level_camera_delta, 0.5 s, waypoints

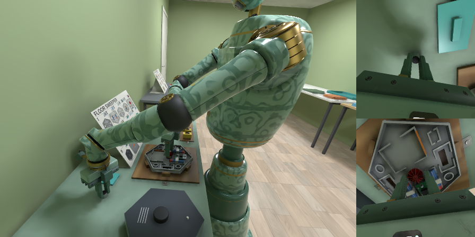R -16 450 669, -1 100 1, 30 0 95, 41. L -240 488 443, 1 100 -1, 54 0 84, 17. Base. Camera 512, 2 38 92, 100 -6 0

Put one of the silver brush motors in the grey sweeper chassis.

R480486590500488500500 L532452518500500500483 B500500500
